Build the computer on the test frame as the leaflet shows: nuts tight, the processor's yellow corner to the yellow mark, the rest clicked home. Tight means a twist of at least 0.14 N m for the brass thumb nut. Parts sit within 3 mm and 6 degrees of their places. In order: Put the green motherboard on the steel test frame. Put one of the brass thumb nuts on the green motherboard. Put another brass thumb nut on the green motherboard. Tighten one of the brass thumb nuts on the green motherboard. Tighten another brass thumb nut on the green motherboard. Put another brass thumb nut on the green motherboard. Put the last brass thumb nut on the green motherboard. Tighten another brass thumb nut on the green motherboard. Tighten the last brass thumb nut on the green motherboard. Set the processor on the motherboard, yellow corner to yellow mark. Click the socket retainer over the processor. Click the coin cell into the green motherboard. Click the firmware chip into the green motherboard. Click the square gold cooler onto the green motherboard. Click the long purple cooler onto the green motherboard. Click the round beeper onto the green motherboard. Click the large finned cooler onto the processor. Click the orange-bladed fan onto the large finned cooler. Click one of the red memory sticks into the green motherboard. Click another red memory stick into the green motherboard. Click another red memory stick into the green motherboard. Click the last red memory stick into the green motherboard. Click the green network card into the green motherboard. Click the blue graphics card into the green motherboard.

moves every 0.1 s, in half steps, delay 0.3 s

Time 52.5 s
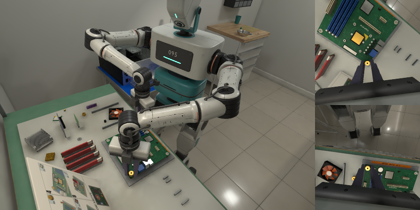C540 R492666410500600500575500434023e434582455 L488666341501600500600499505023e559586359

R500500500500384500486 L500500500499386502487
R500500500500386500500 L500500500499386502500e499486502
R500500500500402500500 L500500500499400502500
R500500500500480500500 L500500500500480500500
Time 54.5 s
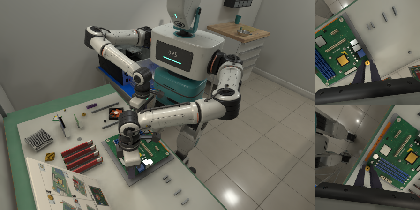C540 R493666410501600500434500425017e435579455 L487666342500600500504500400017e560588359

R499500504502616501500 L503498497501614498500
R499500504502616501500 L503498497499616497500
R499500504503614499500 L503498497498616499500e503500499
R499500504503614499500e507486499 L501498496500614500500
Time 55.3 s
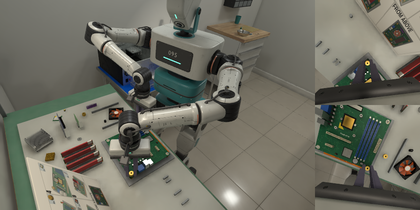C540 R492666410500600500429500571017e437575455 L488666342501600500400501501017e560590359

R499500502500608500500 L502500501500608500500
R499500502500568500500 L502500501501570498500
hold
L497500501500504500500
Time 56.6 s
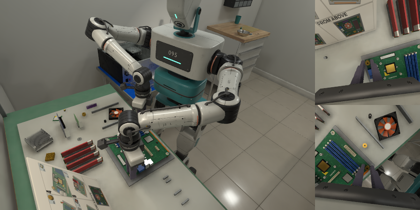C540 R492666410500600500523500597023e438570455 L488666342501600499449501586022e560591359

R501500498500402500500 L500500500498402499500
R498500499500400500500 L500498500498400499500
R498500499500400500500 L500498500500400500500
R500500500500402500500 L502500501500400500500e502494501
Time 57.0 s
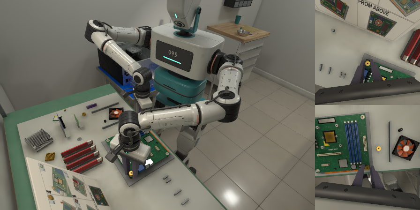C540 R492666410500600500452500588023e437573455 L488666341501600499405501530022e560590359

R502500501500402500500 L502500501499400502500
R500500500498400499486 L500500500497402501487
R500500500498400499500 L498500499500402500500e499496502
R500500500500414500500 L498500499500414500500
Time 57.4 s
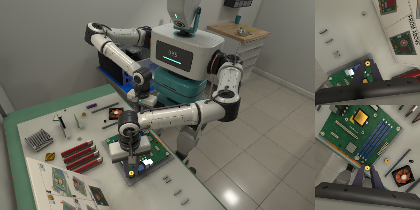C540 R492666410500600501403500523023e436576455 L488666342501600500415500448022e560589359

R500500500500484500500e503496499 L500500500500484500500
R500500500500558500500 L500500500500558500500
R500500500500594500500 L500500500501592498500e497500501
R500500500500600500500 L500500500501600498493
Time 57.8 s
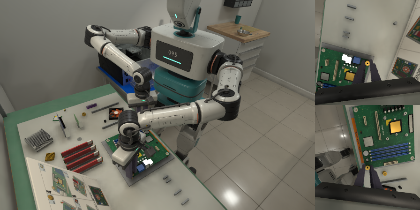C540 R492666410500600500404500474017e436578455 L488666342501600500448500414016e560589359

R498500499500600500500 L500500500500602500500
R498500499500602500500 L500500500502602501500
R498500499502602501500e507484499 L500500500503600499500e500500500
R497500501502602501500 L500500500501600498500
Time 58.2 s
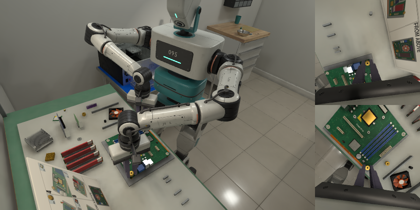C540 R493666410500600500410500543016e436575455 L488666342501600499405501469017e560590359

R499500502502602501500 L502500501500602500500
R497500501500602500510 L502500501500602500510e501502498
R499500502500600500506 L500500500500602500506
R499500502502586501500 L500500500501586498500
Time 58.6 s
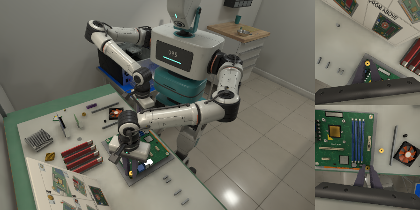C540 R493666410501600500455500590017e437573455 L488666342501600500406501533017e560590359

R501500503502512501500e505492498 L500500500500510500500e497496501
R500500500500430500500 L500500500500428500500e497492501
R500500500500390500500 L500500500500390500500
R501500498500382500487 L500500500499384502486
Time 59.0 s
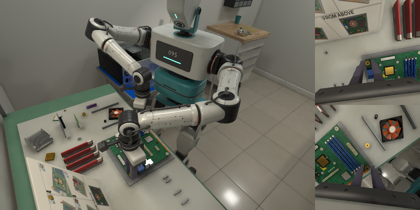C540 R492666410500600500511500599027e438570455 L488666342501600499439501579027e560591359

R501500498500382500500 L500500500497382501500e500492500
R499500502500390500500 L502500501498390499500
R499500502500432500500 L500500500500432500500
R499500502500476500500 L501500498500474500493
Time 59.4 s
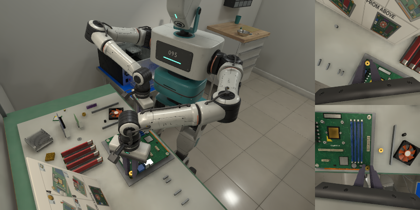C540 R493666410500600501432500573017e437574455 L488666342500600499400500506017e560590359

hold
hold
hold
hold
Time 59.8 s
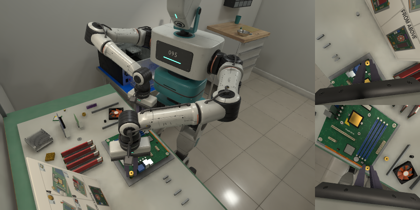C540 R492666410500600500413500550016e437575455 L488666342501600500403501476016e560590359

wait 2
R499500502500536500500 L501500498500536500500
R499500502500574500500 L501500498500574500500
R498500499502590501500 L500500500501590498500e499498502
R500500500500466500500 L499500502500466500500
L501500503500428500500
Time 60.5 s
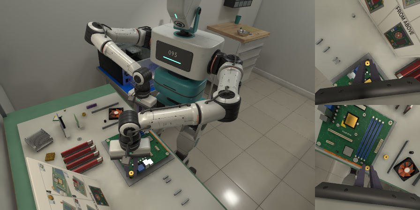C540 R493666410501600500429500570017e437575455 L488666341500600499400500501017e560590358

hold
hold
hold
R500500500500548500500
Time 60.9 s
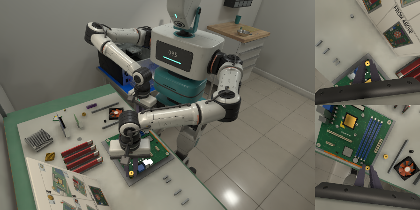C540 R493666410501600500419500558016e436575455 L488666341500600500401500487016e560590359

R500500500500594500500
R500500500500486500500 L500500500
hold
hold
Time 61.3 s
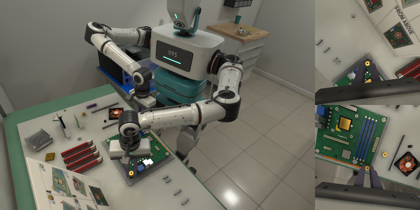C540 R493666410500600500443500582017e437574455 L488666341500600500401500487016e560590359

hold
hold
R500500500500502500510 L500500500500500500510
R500500500500502500507 L500500500500500500507
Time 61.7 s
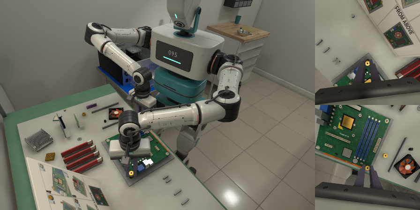C540 R493666410500600500423500564016e436576455 L488666341500600500401500487016e560590359

hold
hold
hold
hold
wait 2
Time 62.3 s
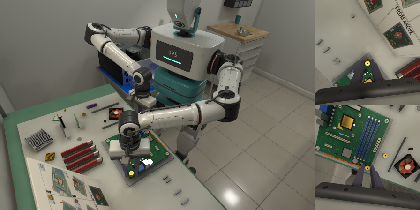C540 R493666410500600500424500564023e436576455 L488666341500600500401500487023e560590359

R500486500 L500492500
R497472503 L499482504500496500500
R478464521 L493472527500476500500
R455464542 L487468553500456500500
R438462557 L482478571500440500500
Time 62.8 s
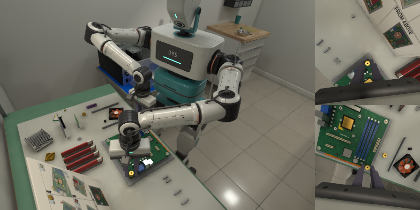C540 R492663410500600500424500565023e436574456 L488664342500600500401500486023e560589359

R433462566e453476591 L480490581500430500505e486484507
R432462567 L482496583500428500500e479484509
R434462568 L482498583500428500500e478486511
R431464569 L479498584502426501500
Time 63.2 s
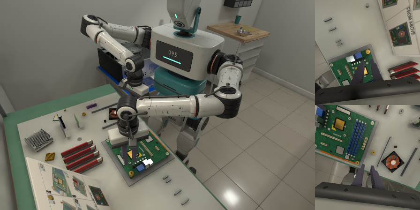C540 R482656420501600500424501565023e429571467 L485660354500600500412500452023e560587359

R431466569 L480498582503426499500
R433468570 L482498583503426499500
R433468570 L482498583502426501500
R432468572 L480502582500426500500e465486523
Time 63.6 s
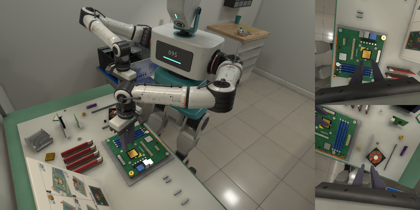C540 R467647435501600499424501565023e420568490 L480659372500600500450500413028e555583361

R432468572501500503500 L480504582500426500500
R431470574 L479506584500426500500
R433470574 L480512581502428501500
R433470574 L483524575502434501500e459500531
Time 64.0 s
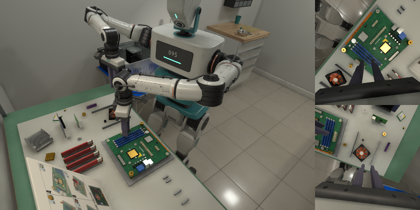C540 R451639452501600499424501564023e418574521 L475659393500600500510500401028e545581367

R432472572 L485532563500444500500
R437480570 L491530537500466500500
R446486560 L497526512
R466492536 L500516500
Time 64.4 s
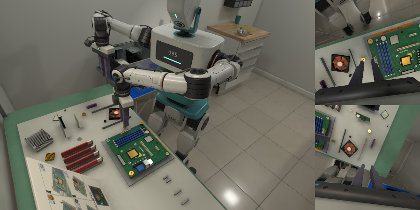C540 R436633469501600499424501564023e424584541 L471664409500600500556500417028e536581374

hold
L501502498
hold
hold
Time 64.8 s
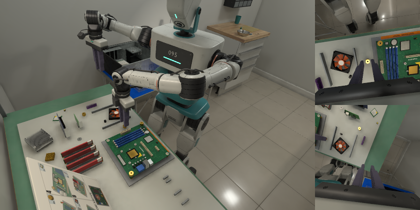C540 R429631477501600499424501564023e427589549 L471667410500600500560500420028e535583374

hold
L500508500
L498516499
L498522499500498500500
L500522500
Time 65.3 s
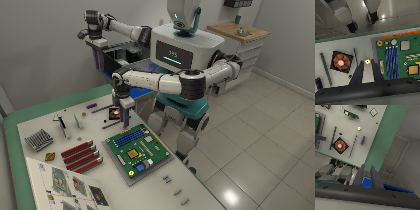C540 R429631477500600500424500565023e427589548 L471668410500600500560500420028e535584374

L500514500499500502500
L500508500
hold
hold
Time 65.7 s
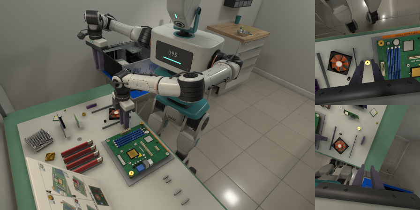C540 R429631477500600500424500565023e427589548 L471672410500600500561500421028e534586375

L500500500500500500472
hold
hold
hold
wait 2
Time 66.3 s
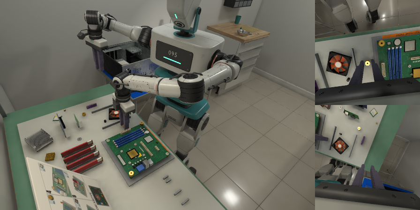C540 R429631477500600500424500565023e427589548 L471673410500600500561500420028e534586374

hold
hold
R492508477500474500505 L500488500
R486520454500448500500 L503472499500498500500
R483530439500434500500e479472457 L514454486500488500500
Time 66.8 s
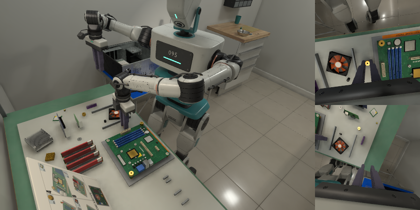C540 R429631477500600500424500565023e427589548 L471673410500600500561500420017e534586374

R481536434499428502500e478472452 L529442475500474500500
R479540433499426502500e478478448 L547440463501460498500
R482544432499426502500e479480444 L562450454503448499500
R480544432497426501500e482486439 L570472444501440498500
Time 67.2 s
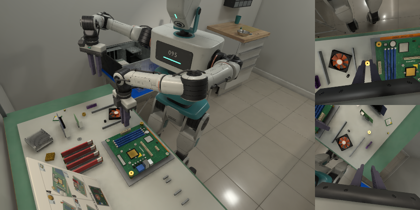C540 R426636467501600500405500530028e424585542 L473666408499600500566500425017e536583373

R480544432497426501500 L576490440501436498500
R479546433498426499500 L579500439501432498500e585484465
R479548433500426500500 L579502437500432500500
R482550432499426502500 L579502437500432500500
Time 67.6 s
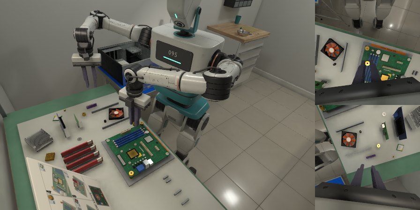C540 R421647450500600500405500468028e418580525 L489657396499600500593501463017e555575363

R481550434497428501500 L579502437501432498500
R482550439497432501500 L579506439499430497500
R485548446497442501500 L579508439499432497500e588498495
R491540468499464502500 L573512443501438498500
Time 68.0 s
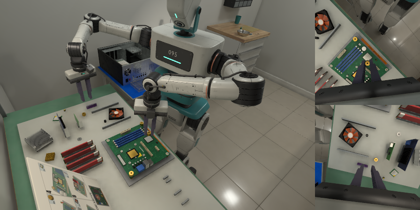C540 R417658436501600501436501423028e415581510 L507657382499600500599501514017e576574357

R497528490 L560518453501448498500
R498514499 L535522473498470499500
L512524492498490499500
L500516500
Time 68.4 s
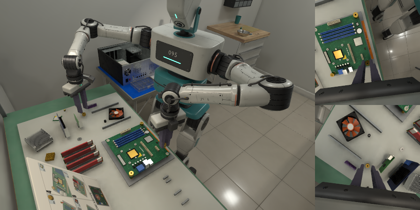C540 R415667428500600501461501408028e415585502 L522660370500600500582500557017e594575356

R500500500
hold
L500500500
hold
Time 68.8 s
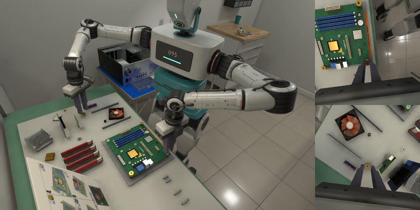C540 R415668429500600500461500408028e415585502 L524663369500600500579500561017e595577356

hold
R502510501
R502518501498498499500
R500522500e500502500
R499522502
R500516500
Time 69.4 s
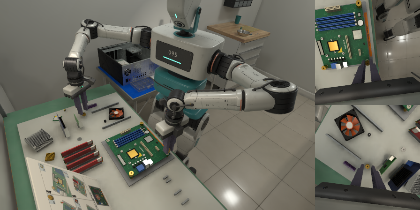C540 R415669429500600500461500408028e415586502 L524663369500600500579500561017e595577356

R500508500
hold
hold
R500500500500500500472
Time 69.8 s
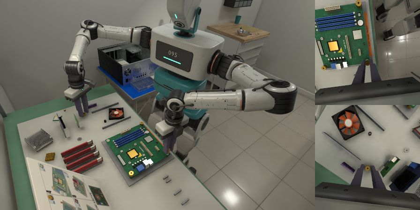C540 R415673429500600500461500408028e415586502 L524663369500600500579500561017e595577356

hold
hold
hold
hold
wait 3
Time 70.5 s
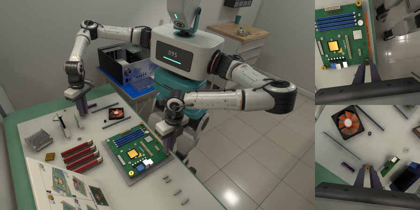C540 R415673429500600500461500408017e415586502 L524663369500600500579500561017e595577356

R500490500
R503478497500496500500
R522470477500478500500
R543468453500454500500
R559472435502438501500
R565476429500430500500
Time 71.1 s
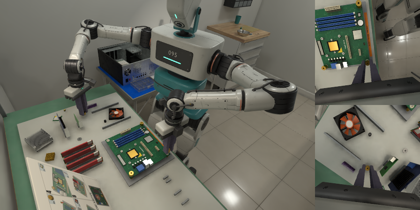C540 R417669427500600499468499405017e415585501 L524663369500600500579500561017e595577356

R569478426500428500500
R569480426500426500500e525486422
R567484424498426499500
R567486424497426501500
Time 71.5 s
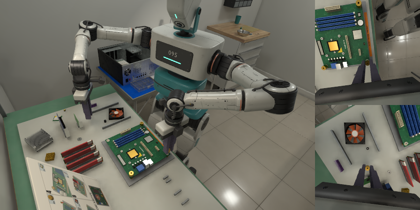C540 R430663412500600500518500402017e418583485 L524663369500600500579500561017e595577356

R569488424497426501500
R567490426500426500500
R562496432500432500500
R554504442497442501500
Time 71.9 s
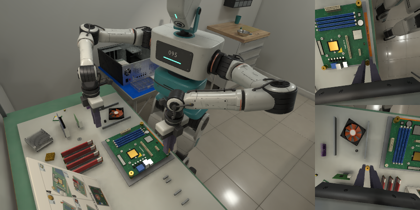C540 R446660395500600500568500427017e426582467 L524663369500600500579500561017e595577356

R531512465497466501500
R509520489498488499500
R500516500
R497506501
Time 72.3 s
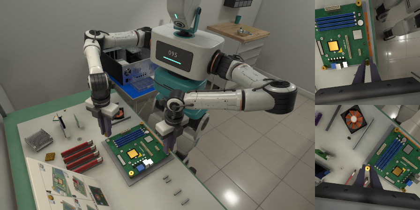C540 R457661383500600500592500460017e435584455 L524663369500600500579500561017e595577356

hold
R500500500
hold
hold
R501502503502500501500 L501500498
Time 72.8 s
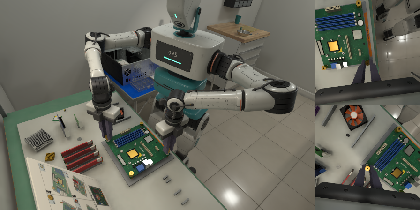C540 R457663383501600499592499461017e434586455 L524663369500600500579500561017e595577356

R501506503 L499502497
R501508503 L499506497
R499510502 L500508500
R500510500 L500510500
R500510500 L500510500
R500506500 L500506500
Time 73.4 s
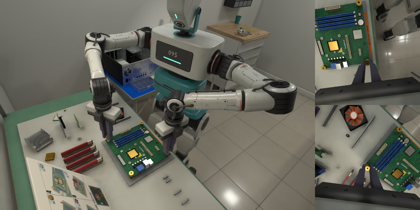C540 R457664383500600500592500461017e434586455 L523664369500600500579500561017e595577356

hold
hold
R500502500500548500504 L500502500500550500504e497494501
R500502500500596500500 L500502500500598500500
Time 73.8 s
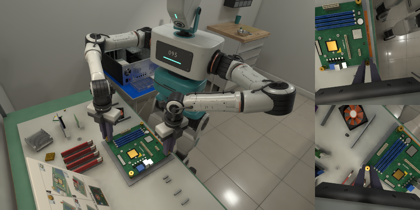C540 R457666383500600500592500461017e434587454 L524666369500600500579500561017e595578356

R499502502500614500500e503486497 L500502500501616498500
R499502502500614500500 L500502500501616498500
R499502502501614498500 L500502500500616500500e503504499
R499502502501616498500 L500502500500618500500
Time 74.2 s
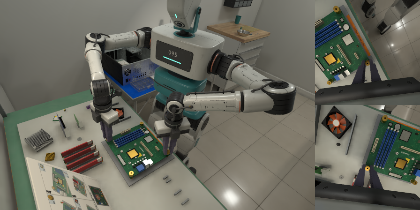C540 R457666383500600500557500418017e435585454 L524666369500600500600500507017e595578356

R499502502502616501500 L500502500501618498500
R499502502502614501500 L500502500501618498500e498502499
R499502502501614498500 L500502500500616500500
R501502503501616498500 L500500500498616499500
